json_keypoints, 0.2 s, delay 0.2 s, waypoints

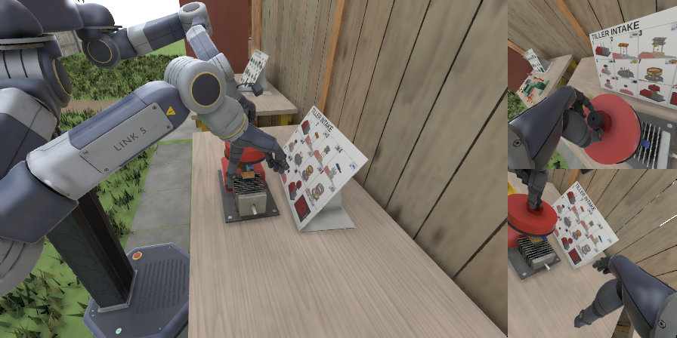R 464 -290 320, 0 1 -100, 91 42 0, 96, tips 15 -12 123, 21 106 124, 4 107 126, -13 107 122, -28 105 102. L 504 13 281, 1 0 -100, -65 -76 0, 25, tips 15 -19 124, 15 -74 125, 7 -44 74, -10 -40 64, -21 -39 58. Base. Camera 380 -688 606, 18 81 -56, 98 -20 1
{"right": {"points": [463.7, -291.2, 439.8, 411.0, -315.0, 319.7, 516.1, -265.9, 319.9], "thumb": [14.8, -12.4, 122.9], "index": [21.3, 105.6, 123.9], "middle": [4.4, 106.8, 125.6], "ring": [-12.6, 106.9, 121.7], "little": [-28.4, 104.7, 102.0]}, "left": {"points": [502.8, 13.2, 401.1, 489.5, -4.6, 281.1, 518.7, 29.8, 281.2], "thumb": [14.8, -19.0, 124.0], "index": [15.0, -74.4, 125.2], "middle": [6.6, -43.7, 73.9], "ring": [-9.6, -40.0, 63.7], "little": [-21.5, -39.2, 58.2]}, "base": [0.0, 0.0, 0.000]}

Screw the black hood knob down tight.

{"right": {"points": [463.8, -290.6, 440.4, 411.1, -314.3, 320.3, 516.2, -265.2, 320.6], "thumb": [15.6, -12.6, 123.3], "index": [21.5, 106.0, 124.7], "middle": [4.4, 107.3, 125.0], "ring": [-12.6, 107.1, 121.6], "little": [-28.4, 104.9, 102.1]}, "left": {"points": [502.7, 12.6, 399.7, 494.9, -4.1, 279.7, 510.6, 28.5, 279.7], "thumb": [14.7, -24.7, 124.0], "index": [15.0, -68.6, 125.1], "middle": [6.6, -43.8, 74.1], "ring": [-9.6, -40.0, 65.8], "little": [-20.6, -39.3, 59.8]}, "base": [0.0, -0.1, -0.001]}
